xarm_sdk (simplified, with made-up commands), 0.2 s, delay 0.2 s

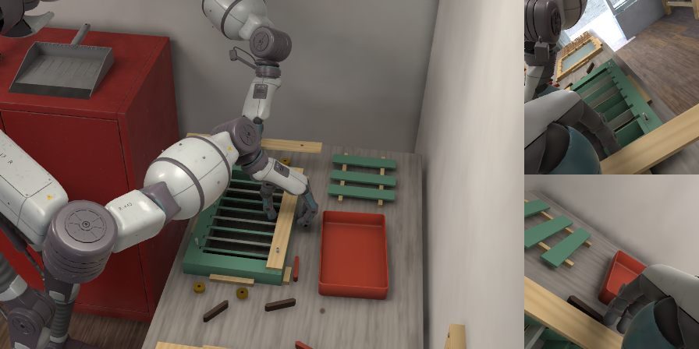R 740 60 47, 0 -1 -100, 100 6 0, 50, tips 21 22 153, 34 93 155, 9 93 155. L 612 267 93, 1 0 -100, -7 100 0, 31, tips 21 -31 153, 33 -82 155, 9 -83 154. Base. Camera 986 -1156 1167, -19 76 -63, 97 24 -1
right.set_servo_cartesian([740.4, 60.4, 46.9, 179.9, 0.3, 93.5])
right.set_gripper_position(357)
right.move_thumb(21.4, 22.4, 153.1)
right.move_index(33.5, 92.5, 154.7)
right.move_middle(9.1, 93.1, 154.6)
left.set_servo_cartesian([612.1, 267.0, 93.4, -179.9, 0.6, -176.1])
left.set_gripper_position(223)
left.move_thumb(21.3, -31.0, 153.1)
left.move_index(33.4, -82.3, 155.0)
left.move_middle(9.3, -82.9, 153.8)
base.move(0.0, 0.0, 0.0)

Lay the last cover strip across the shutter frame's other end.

right.set_servo_cartesian([740.4, 60.3, 47.1, 179.9, 0.3, 93.5])
right.set_gripper_position(256)
right.move_thumb(21.5, 29.0, 153.1)
right.move_index(33.5, 83.7, 154.7)
right.move_middle(9.1, 84.2, 154.6)
left.set_servo_cartesian([612.0, 267.0, 93.8, -179.9, 0.6, -176.1])
left.set_gripper_position(116)
left.move_thumb(22.4, -43.6, 150.2)
left.move_index(32.5, -75.4, 153.2)
left.move_middle(9.0, -78.0, 152.1)
base.move(-0.2, 0.0, 0.0)
